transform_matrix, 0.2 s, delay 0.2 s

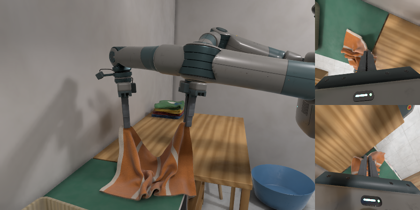R 553 110 957, 6 12 -99, -66 75 5, 6. L 771 208 957, -8 3 -100, 47 -88 -6, 3. Base. Camera 400 1005 1254, 29 -93 -24, -95 -30 1
right matrix: -0.746 -0.663 0.064 0.553 -0.654 0.747 0.122 0.110 -0.129 0.049 -0.990 0.957; gripper: 0.006
left matrix: 0.878 0.472 -0.085 0.771 0.476 -0.879 0.027 0.208 -0.061 -0.064 -0.996 0.957; gripper: 0.003
base: 0.000 0.000 0.000

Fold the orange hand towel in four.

right matrix: -0.656 -0.754 0.047 0.552 -0.745 0.656 0.120 0.052 -0.121 0.043 -0.992 1.007; gripper: 0.004
left matrix: 0.758 0.648 -0.067 0.769 0.649 -0.761 -0.018 0.195 -0.063 -0.030 -0.998 1.008; gripper: 0.000
base: 0.000 0.000 0.001
